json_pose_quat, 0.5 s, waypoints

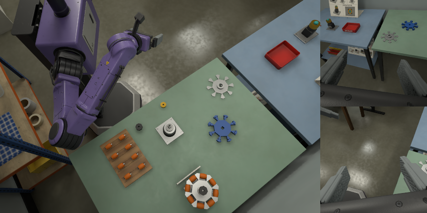R 404 -138 435, 36 72 -59, 91 -40 6, 94. L 435 222 382, 74 -51 -44, -65 -70 -28, 94. Base. Camera 454 -716 1133, -2 37 -93, 100 -3 -3
{"right": {"position": [0.404, -0.138, 0.435], "rotation": [0.225, -0.740, -0.498, -0.391], "gripper": 0.094}, "left": {"position": [0.435, 0.222, 0.382], "rotation": [0.074, 0.760, -0.379, 0.523], "gripper": 0.094}, "base": [0.000, 0.000, 0.000]}

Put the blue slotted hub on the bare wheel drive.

{"right": {"position": [0.403, -0.140, 0.435], "rotation": [0.226, -0.740, -0.498, -0.392]}, "left": {"position": [0.436, 0.219, 0.382], "rotation": [0.074, 0.760, -0.379, 0.522]}, "base": [0.042, 0.000, 0.011]}
